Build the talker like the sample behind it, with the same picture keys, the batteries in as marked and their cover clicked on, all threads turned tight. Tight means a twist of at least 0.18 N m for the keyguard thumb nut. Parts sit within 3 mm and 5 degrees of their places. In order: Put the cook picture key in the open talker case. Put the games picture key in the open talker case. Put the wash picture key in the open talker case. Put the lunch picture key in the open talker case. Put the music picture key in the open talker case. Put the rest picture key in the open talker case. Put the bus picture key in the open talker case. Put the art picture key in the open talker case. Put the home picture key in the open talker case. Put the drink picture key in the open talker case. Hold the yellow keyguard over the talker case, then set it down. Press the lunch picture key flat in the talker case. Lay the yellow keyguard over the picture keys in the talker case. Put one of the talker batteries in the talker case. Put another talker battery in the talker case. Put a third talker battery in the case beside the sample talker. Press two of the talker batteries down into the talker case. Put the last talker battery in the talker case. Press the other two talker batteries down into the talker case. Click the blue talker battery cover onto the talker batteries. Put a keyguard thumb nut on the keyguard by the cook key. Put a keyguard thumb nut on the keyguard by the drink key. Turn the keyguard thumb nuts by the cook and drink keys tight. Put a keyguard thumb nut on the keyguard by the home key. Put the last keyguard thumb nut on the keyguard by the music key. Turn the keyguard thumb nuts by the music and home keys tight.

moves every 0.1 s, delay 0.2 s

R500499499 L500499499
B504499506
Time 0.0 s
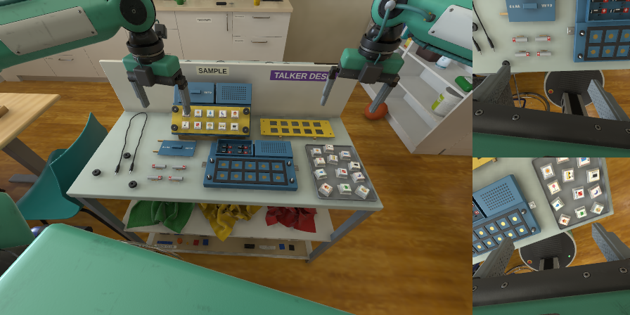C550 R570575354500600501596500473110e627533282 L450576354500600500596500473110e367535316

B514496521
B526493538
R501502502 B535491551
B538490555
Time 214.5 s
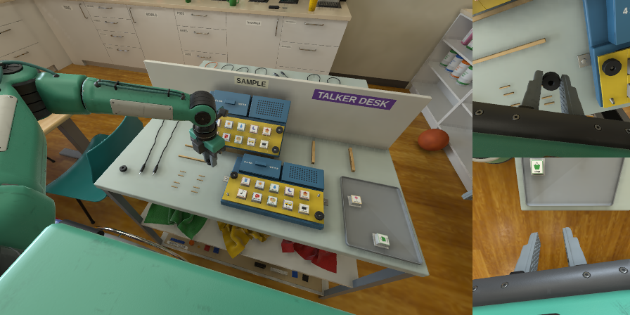C550 R623595292500600500510500599033e657564209 L481630349499600500581501442024e395553339

L564498478500463499500
L564499478500464499500e566505513
Re500504503 L565499478501464500500
L565498478501464500500
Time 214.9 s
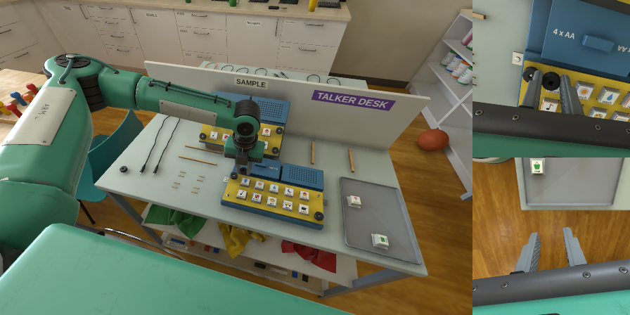C550 R623596292500600500510500599033e656564209 L509630340499600499600500492024e423554347

L564498478500464499500
L562500478500464499500
L560499480501466499500
L552499483501471499500
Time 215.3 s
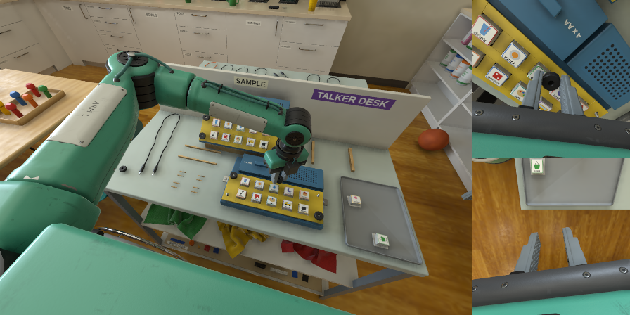C550 R622595292500600500510500599033e656564209 L537629331499600499590501543024e451555347

L542499486500476499500e541504489
L528499491500483499500e528501491
L516499495501490499500
L506499498501495499500
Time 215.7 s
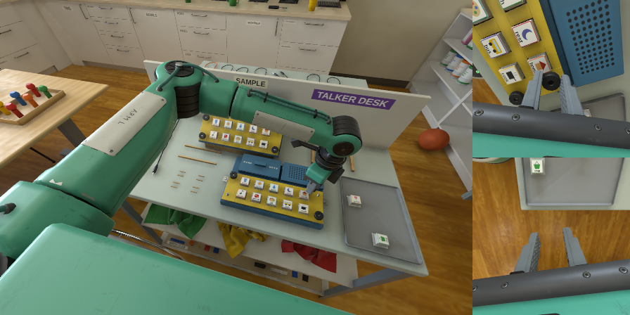C550 R622596292500600500510500599033e656564209 L558629324499600499566501575024e469557342

hold
hold
hold
hold
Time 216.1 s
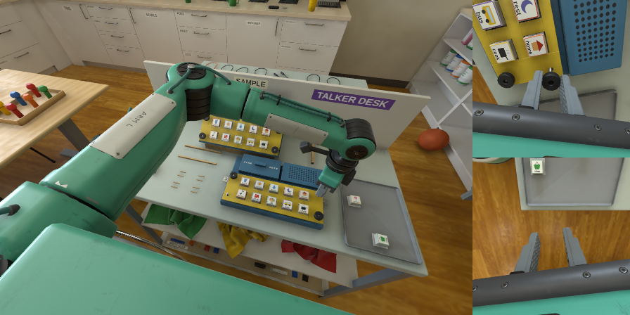C550 R622595292500600500510500599033e656564209 L561629323500600500561500579024e471557342

hold
L497499500
hold
hold
hold
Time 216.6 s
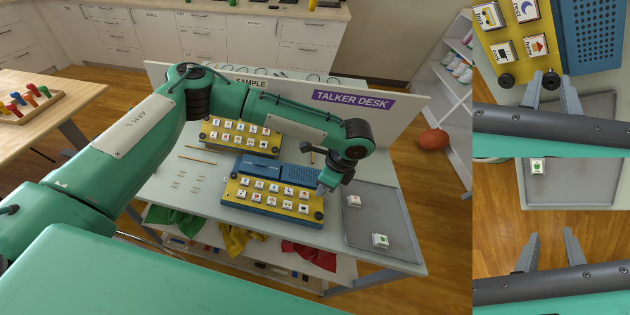C550 R622595292500600500510500599033e656564209 L560629323500600500561500579024e471557342

Re500509504 L500506499
L500512499
L499513499
L499508499
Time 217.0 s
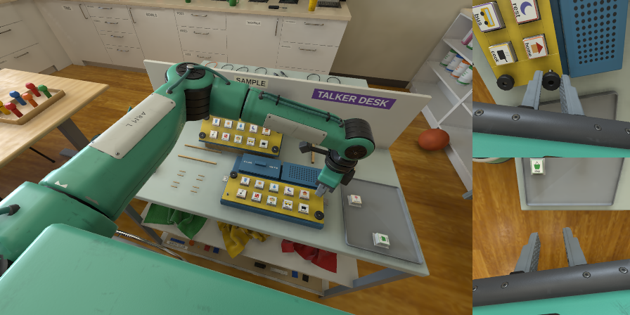C550 R622594292500600500510500599033e656564209 L560630323500600500561500579024e471557342

L498506498
hold
hold
hold
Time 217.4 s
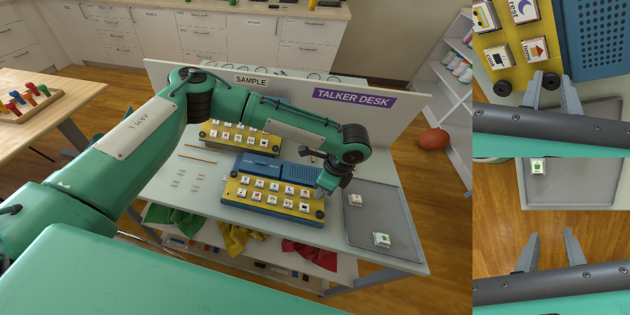C550 R622594292500600500510500599033e656564209 L560633323500600500561500579024e471559342

hold
hold
L499498500
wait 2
L499499500
L499501500500504500500
L499501500500522500500
L499501500500542500500e500501500
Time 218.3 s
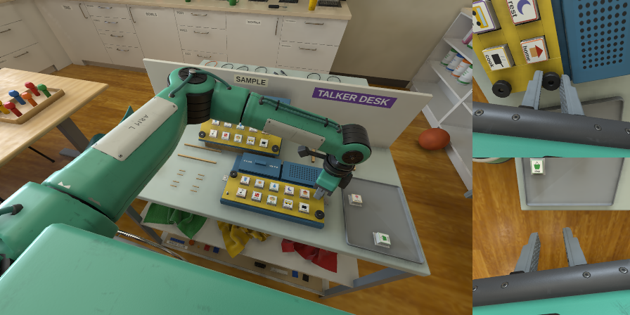C550 R622593292500600500510500599033e656564209 L560633323500600500562500579024e471559342

Re500501501 L499501500500552500500
L499501500500555500500
L499501500500555500500
L499501499500554500500
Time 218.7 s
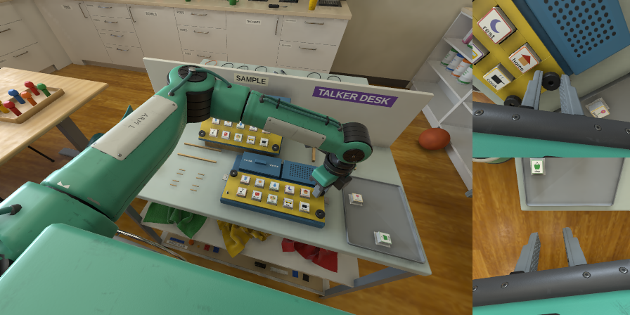C550 R622593292500600500510500599033e656564210 L560633323500600500595500530024e471559342

L499501499500554500500e500500500
Re500500502 L498501499500555500500
L498501499500555500500
L498501499500554500500
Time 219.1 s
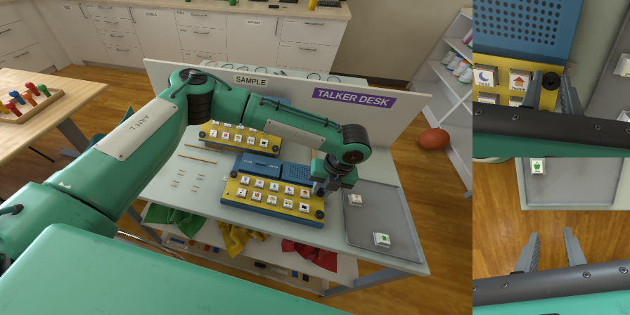C550 R622593292500600500510500599033e656563210 L561632323500600500588500453024e472558342

L498501500500554500500
L498501500500554500500e500501500
L498501500501554500500
L498501500501554500500
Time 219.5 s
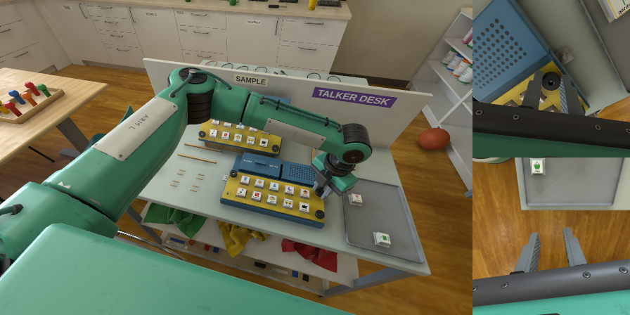C550 R622593292500600500510500599033e656564210 L561632323500600500528500404024e472559342

L498501500500555500500e501500499
Re500497500 L498501500501555500500
L498500500501554500500
L498500500501554500500e500501500
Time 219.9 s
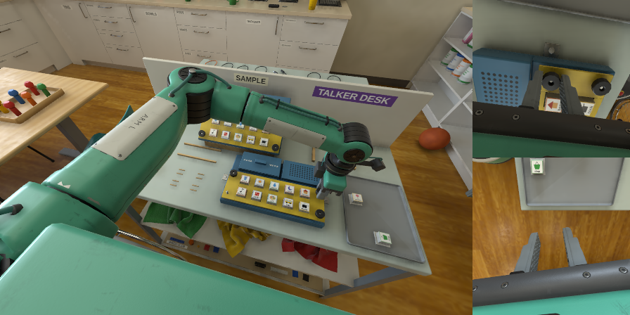C550 R622594293500600500510500599033e656563209 L561634322500600499451499413024e472560342

L498500501501554500500
L498500501501554500500e503499499
L498500501500554500500
L498500501501554500500
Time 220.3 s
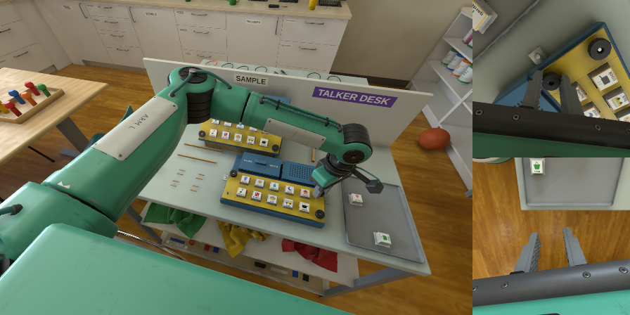C550 R622593293500600500510500599033e656563210 L561632322500600500404500473024e471559342

L498500501501554500500e500499500
L498500501501554500500
L498500501501554500500
L499500501501554500500e503500499
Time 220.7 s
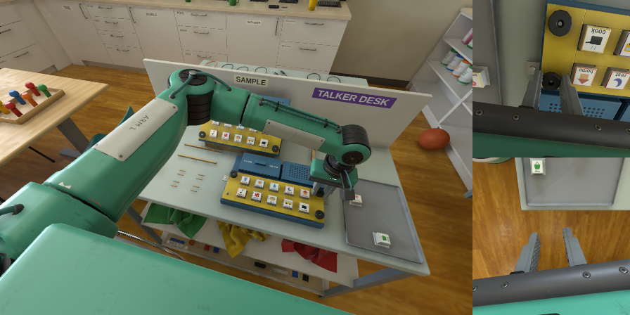C550 R622593293500600500510500599033e656563210 L561632322500600500413500550024e471559342

L499500501501554500500
L499500501501550500500
L499500501501532500500
hold
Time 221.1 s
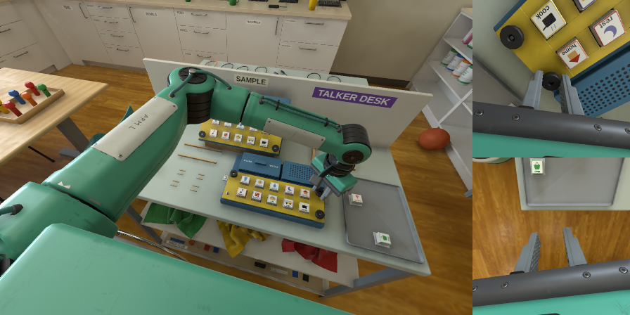C550 R622593293500600500510500599033e656563209 L560633323500600499474500597024e471560342

L499500500501502500500
hold
L499500500501500500510
L499500500501500500508
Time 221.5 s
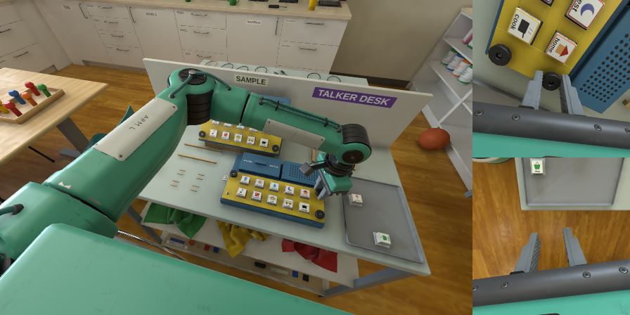C550 R622593292500600500510500599033e656563209 L560633323500600499493500600024e471560342

hold
hold
L498497499500499500500
L495486500500498500500e496490502
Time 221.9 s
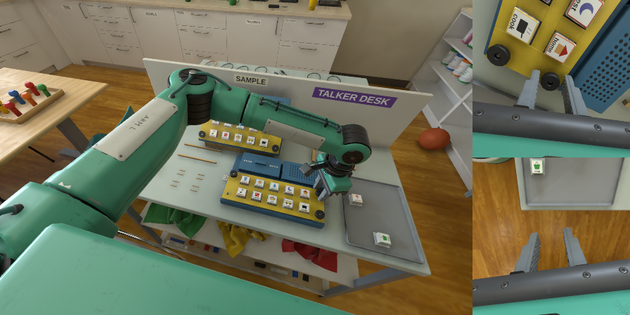C550 R622593292500600500510500599033e656563209 L560633323500600500494500600032e471560342

L487475502500494499500e489483504
L467479506500483499500e468486510
L446491509500471500506e451492513
L434499512499465500500e441495512
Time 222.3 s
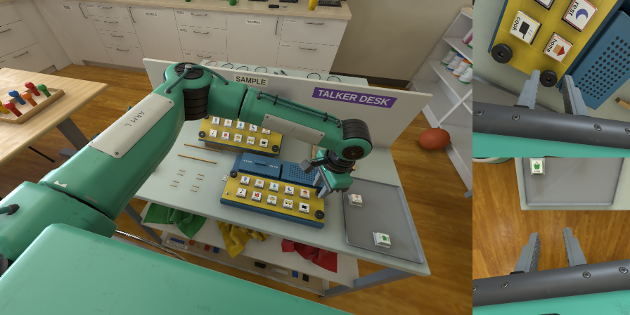C550 R622593292500600500510500599033e656563209 L557627323500600500486500599032e464555344

L431501512499463500500
L431501512500463501500
L431501511500463501500
L431501511499463500500e431498494
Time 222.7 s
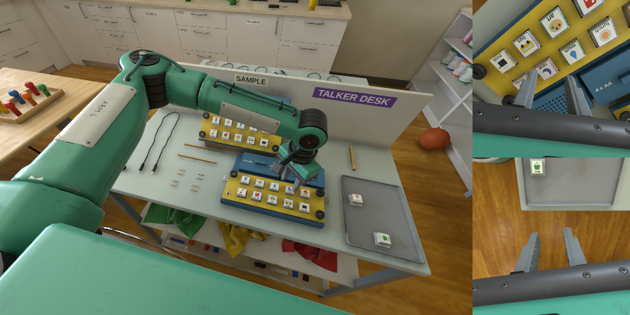C550 R622593292500600500510500599033e656563209 L530626329501600500440500580038e437553348

L430501512499463500500
L430501512500463501500
L430501512500463501500
L431501512500463501500e432501472
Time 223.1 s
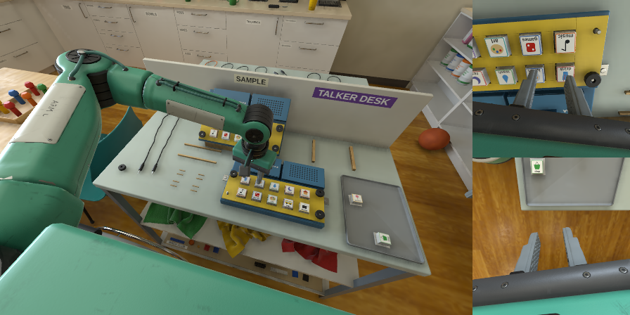C550 R623593292500600500510500599033e656563209 L501627334501600500407501537038e407552344

L431501512499464501500e435499467
L432501513500464500500e439500462
L431501513500463500500
L431502512500463501500
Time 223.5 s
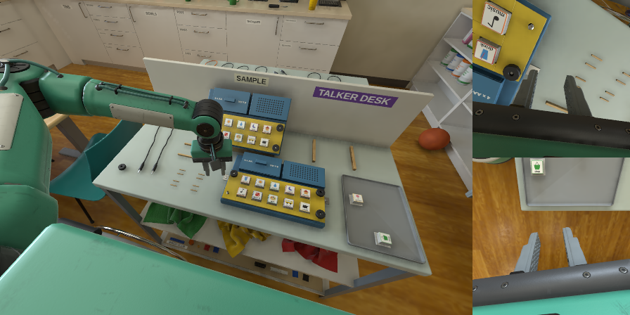C550 R623593292500600500510500599033e657563209 L472627340500600500401500484038e378553330

L432501512500464501500
L432500512500464501500
L432500512500464500500
L432501512500463500500
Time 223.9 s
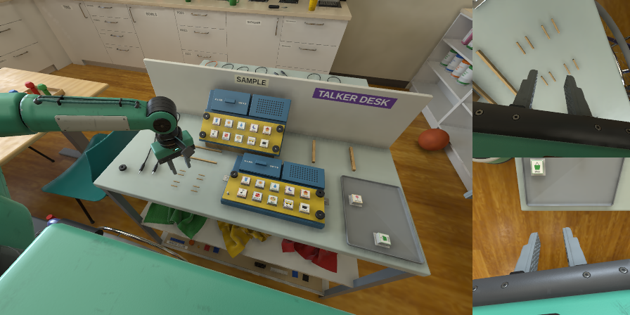C550 R623594292500600500510500599033e657563209 L444629346500600500424500435038e357556309

L432502513500463501500
L434503512500464501500
L437505511500466501500
L446508509500470501500
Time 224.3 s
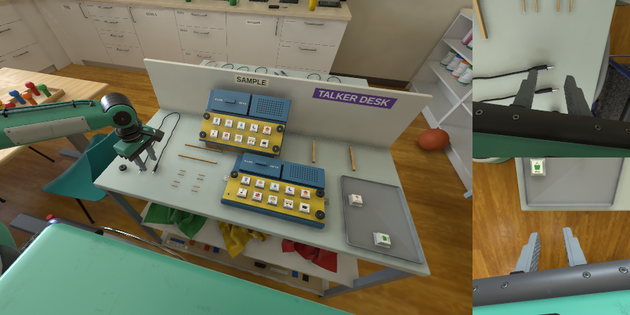C550 R623594293500600500510500599033e657563209 L415629351500600500469500405038e345558289

L457510508500476500500
L471509505500484500500
L483506503501490501500
L493503501
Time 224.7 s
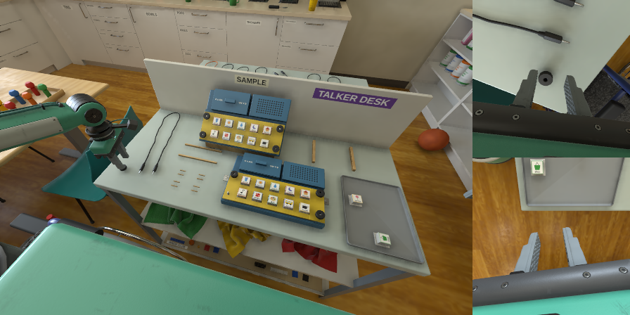C550 R623594293500600500510500599033e657563209 L394633356501600499510499400038e342559281

hold
L500499499500500500500
hold
R499500500500498500500 L501500499
R495501502500489500500 L504505499
